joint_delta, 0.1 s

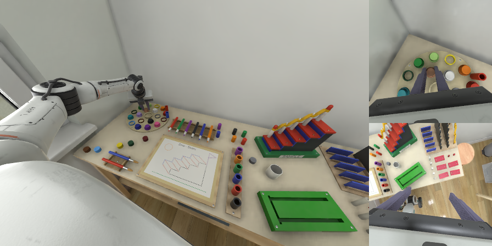R joints 14 109 20 113 -64 105 -137, 329 -418 1107, 17 -4 -98, -26 -97 0, 128. L joints 79 56 -94 55 74 -56 47, 611 592 781, 34 28 -90, 65 -76 0, 26. Torso joints 302. Base. Head 29 43. Camera 143 40 1276, 64 35 -69, 48 -88 0

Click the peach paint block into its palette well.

R501498499501499500501500 L499497500499498497501474 B500500500 E499500
